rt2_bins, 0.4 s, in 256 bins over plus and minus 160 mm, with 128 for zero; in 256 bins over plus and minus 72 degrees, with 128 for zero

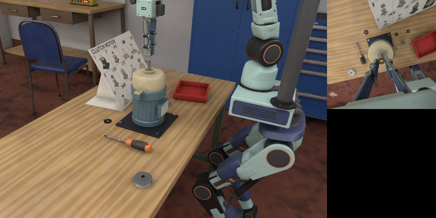R 422 206 311, 0 0 -100, 0 -100 0, 22. Base. Camera -41 1136 606, 35 -82 -46, -91 -41 4

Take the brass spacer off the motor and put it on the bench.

0 134 87 115 128 128 128 255 128 128 128
